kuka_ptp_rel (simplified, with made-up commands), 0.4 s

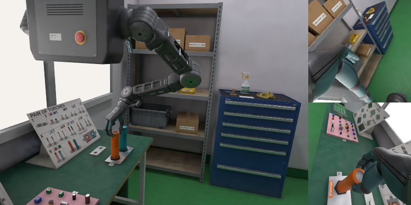R joints 46 38 -100 111 80 -60 -80, 186 -63 155, 0 -1 -100, -85 53 0, 40, tips 15 18 124, 25 72 125, 7 73 125, -10 42 57. L joints 62 -5 -6 73 19 -101 -18, 680 99 589, 0 1 -100, -82 58 0, 96, tips 15 12 123, 21 -106 124, 4 -106 125, -13 -107 122. Torso joints 555. Base. Camera -742 -505 563, 94 24 -22, 26 -97 4

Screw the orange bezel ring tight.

R: PTP_REL {A1 -14.21, A2 11.04, A3 7.54, A4 9.10, A5 -30.63, A6 18.86, A7 47.42}
R: GRIP(24.8)
